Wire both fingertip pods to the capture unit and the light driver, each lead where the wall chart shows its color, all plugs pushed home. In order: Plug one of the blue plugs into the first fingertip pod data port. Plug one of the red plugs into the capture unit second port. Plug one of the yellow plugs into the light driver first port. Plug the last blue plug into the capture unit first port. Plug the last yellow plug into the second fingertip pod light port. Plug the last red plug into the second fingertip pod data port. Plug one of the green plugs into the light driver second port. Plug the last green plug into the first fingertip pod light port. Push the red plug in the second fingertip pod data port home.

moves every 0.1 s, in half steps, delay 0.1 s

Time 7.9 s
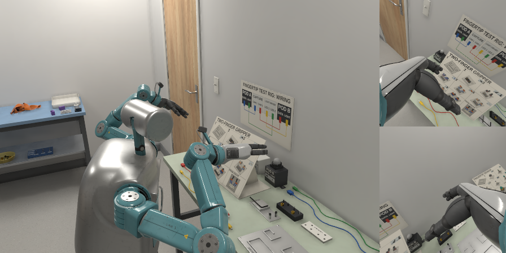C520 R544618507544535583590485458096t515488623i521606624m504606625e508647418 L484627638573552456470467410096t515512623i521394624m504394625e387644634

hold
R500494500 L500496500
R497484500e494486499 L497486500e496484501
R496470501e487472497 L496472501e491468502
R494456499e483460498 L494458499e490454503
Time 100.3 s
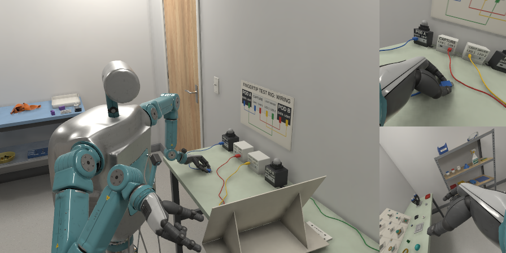C520 R497615396590542491490500401057t515498624i515596626m506544574e416654406 L514709642568559456446499416006t516468624i515438625m506456568e468615653

L500490500m500500497
L500478500t500492498i501507498m500500497
L501460502500498500500t501488497i502512496m500499498
L504450505500496500500t501487496i502513495m500499498
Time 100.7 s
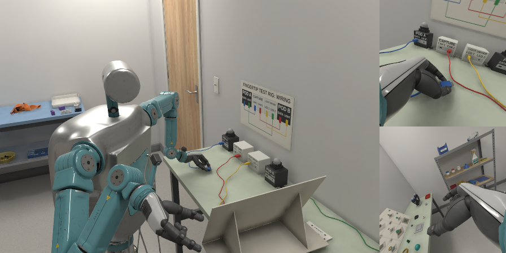C520 R497616396590542491490500401057t515498624i515596626m506544574e416654406 L515705642568559456446499416005t516467624i515438625m507456565e467610654

L510454512500490500500t501486496i502514495m500499498
L519466520499482498500
L528480531499474498500
L533492537500466500500
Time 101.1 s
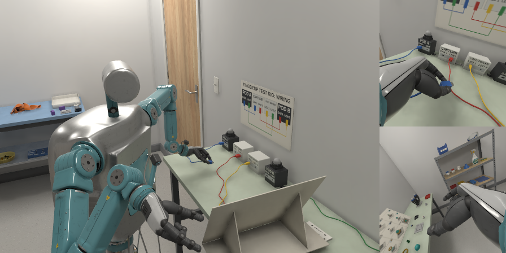C520 R497615396590542491490500401057t515498624i515596626m506544574e416654406 L519697647573559465457499410006t516467624i515439625m507455563e465603654

L536496540500464500500
L536498540500464500500t502483494i503517494
L536500540501464502500t502484495i503515495
L537500539501462502500
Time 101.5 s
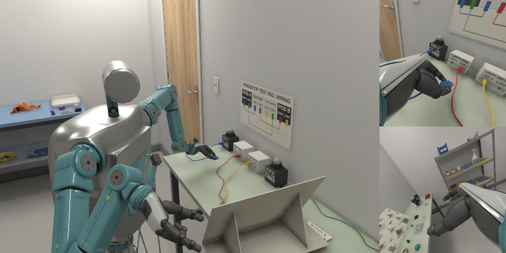C520 R497616396590542491490500401057t515498624i515596626m506544574e416654406 L527697656580559486483499401005t516467624i516439625m507455563e466604654

L537498539500462500500t501485495
L537498539502464499500
L537498539500464500500t501487496i501514496
L539498541500464500500t502485495i502516495
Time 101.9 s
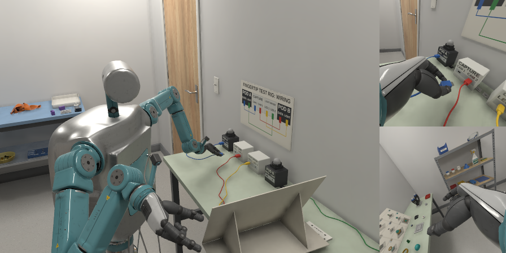C520 R497615396590542491490500401057t515498624i515596626m506544574e416654406 L535696666581559508511499401005t516467624i516438625m507455563e469609654

L539500541501464502500t502486496i502514495
L538504536501468502500i502514495
L537512529500476500500t502483494i502517493
L534520526500484500500t502484495i502515495
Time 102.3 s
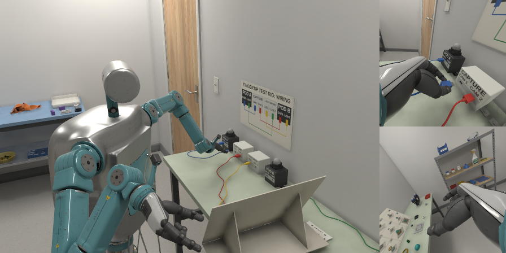C520 R497616396590542491490500401057t515498624i515596626m506544574e416654406 L543698674576559526533499406005t516467624i516439625m507455563e473616652

L530524517500490500500t502486496i502513496
L520522509t501484495i502515495
L511514504t501486495i501514495
L505506503t501487496
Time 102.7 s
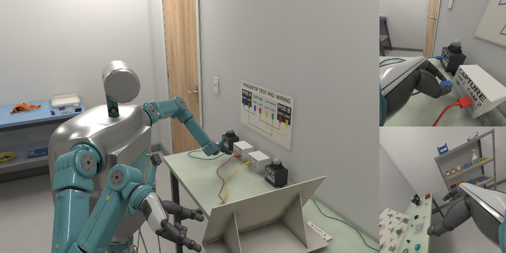C520 R497616396590542491490500401057t515498624i515596626m506544574e416654406 L548702677575559529537499407005t516467624i515438625m507455563e476622649

hold
hold
hold
L507498502503498500500
L512498505503496500500
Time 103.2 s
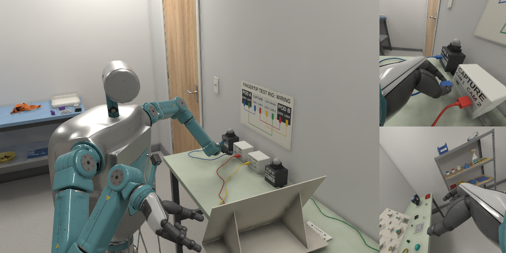C520 R497615396590542491490500401057t515498624i515596626m506544574e416654406 L548702677575559530537500407005t516467624i515439625m507455563e477622649

L514500504501496502500
L512500505501496502500
L511498504
L508500504
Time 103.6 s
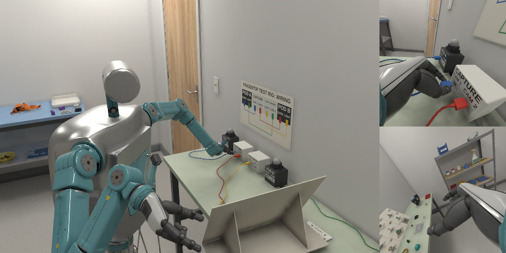C520 R497616396590542491490500401057t515498624i515596626m506544574e416654406 L551702679574559533540501408005t516467624i515439625m507455563e478624648

L507500502
L508500504
hold
Lt502485495i502515495
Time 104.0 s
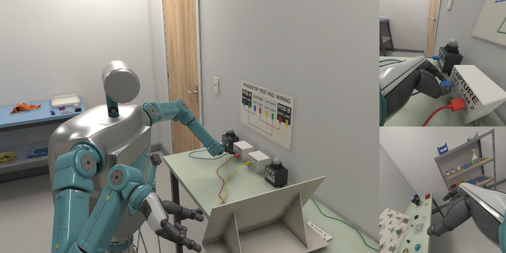C520 R497615396590542491490500401057t515498624i515596626m506544574e416654406 L552702679573559533540501408005t515467624i515439625m507455563e479625647

Lt503481493i503519493
Lt503478492i504522492
L506500501t504474490i505526489
L511500501496494498500t504472488i505529487
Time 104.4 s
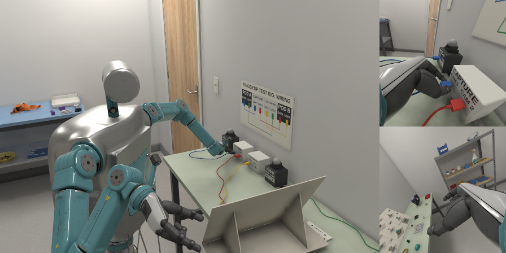C520 R497615396590542491490500401057t515498624i515596626m506544574e416654406 L552702679573559533540501408005t515466624i516439625m507455563e479625647

L517500502492490496500t505470487i506530486
L521500503
L522500505t505471487i505530485
L522500505
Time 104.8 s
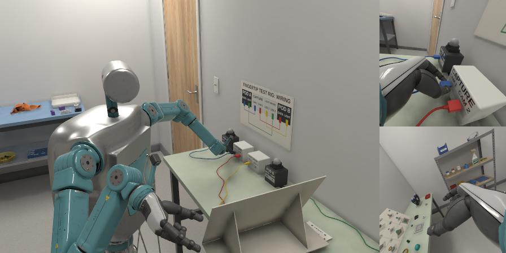C520 R497615396590542491490500401057t515498624i515596626m506544574e416654406 L554702680572560534544498410004t514466624i515438625m507455563e480626647

L515502503
L507500499
L503500500
L503500500
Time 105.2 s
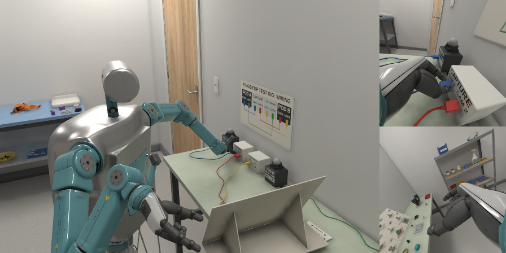C520 R497615396590542491490500401057t515498624i515596626m506544574e416654406 L554702680573560534544497410004t514465623i516438625m507455563e480626647

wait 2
L504500499t507472487
L502500499t505479492i503524490
Lt502493498i501509498
Lt499500500i501500500
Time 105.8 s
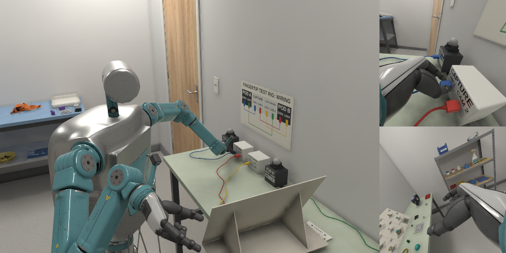C520 R497615396590542491490500401057t515498624i515596626m506544574e416654406 L554702680573559534544497410004t515465624i515438625m507455563e480626647

Lt500501500i501499500
Lt500502500i501498500
Lt500502500i500498500
Lt500507500i500495500m500501502
